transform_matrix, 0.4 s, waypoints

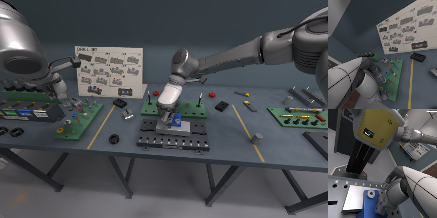R 499 18 100, -4 2 -100, -87 49 4, 8, tips 17 33 122, 19 66 124, 7 48 68, -11 46 61. L 461 379 192, 0 0 -100, -71 -70 0, 15, tips 15 -28 134, 16 -73 135, 7 -47 80, -11 -43 71. Base. Head 5 40. Camera 140 9 466, 76 7 -65, 9 -100 0
right matrix: -0.495 -0.868 -0.038 0.499 -0.869 0.495 0.018 0.018 0.003 0.042 -0.999 0.100; gripper: 0.008; thumb: 0.017 0.033 0.122; index: 0.019 0.066 0.124; middle: 0.007 0.048 0.068; ring: -0.011 0.046 0.061
left matrix: 0.704 -0.710 0.001 0.461 -0.710 -0.704 0.000 0.379 0.001 -0.001 -1.000 0.192; gripper: 0.015; thumb: 0.015 -0.028 0.134; index: 0.016 -0.073 0.135; middle: 0.007 -0.047 0.080; ring: -0.011 -0.043 0.071
base: 0.000 0.000 0.000
head: 0.086 0.699

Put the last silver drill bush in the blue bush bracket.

right matrix: -0.495 -0.868 -0.047 0.500 -0.869 0.495 0.017 0.018 0.009 0.049 -0.999 0.096; gripper: 0.000; thumb: 0.017 0.037 0.121; index: 0.019 0.062 0.122; ring: -0.011 0.045 0.061
left matrix: 0.704 -0.710 0.001 0.461 -0.710 -0.704 -0.001 0.379 0.001 0.000 -1.000 0.192; index: 0.016 -0.072 0.135; middle: 0.007 -0.046 0.079
